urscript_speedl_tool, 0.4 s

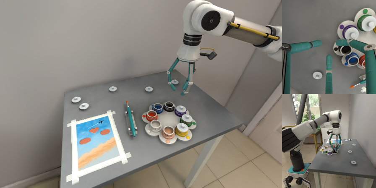R 179 358 489, 0 100 -1, -78 -1 -62, 39, tips 0 -26 199, 22 13 200, -22 13 199. Base. Camera 441, 1 62 79, 100 -1 0

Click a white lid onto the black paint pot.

speedl(in_tool([-0.166, -0.169, 0.014, 0.00, 0.00, 0.00]), a=5)
rq_move(199)
set_thumb([0.000, 0.000, 0.000])
set_index([0.000, 0.000, 0.000])
set_middle([0.000, 0.000, 0.000])
set_base([0.000, 0.000, 0.000])
